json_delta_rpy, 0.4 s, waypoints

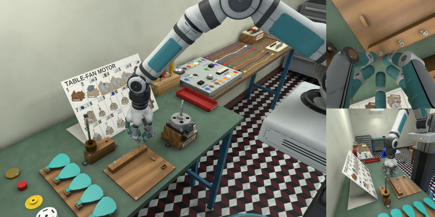R 576 289 85, 0 0 -100, 99 15 0, 24, tips 0 -23 147, 17 -5 147, 11 14 147, -11 15 147, -18 -6 147. Base. Camera 4 819 761, 54 -62 -57, -74 -68 4

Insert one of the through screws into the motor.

{"arm": {"position": {"x": -2.8, "y": 1.1, "z": -8.5}, "grip": 0.11, "thumb": {"thumb_x": 0.0, "thumb_y": 6.0, "thumb_z": 0.4}, "index": {"index_x": -1.6, "index_y": 0.2, "index_z": -0.2}, "middle": {"middle_x": -0.4, "middle_y": -1.5, "middle_z": 0.0}, "ring": {"ring_x": 1.7, "ring_y": -2.0, "ring_z": 0.0}, "little": {"little_x": 1.9, "little_y": 0.3, "little_z": 0.0}}}
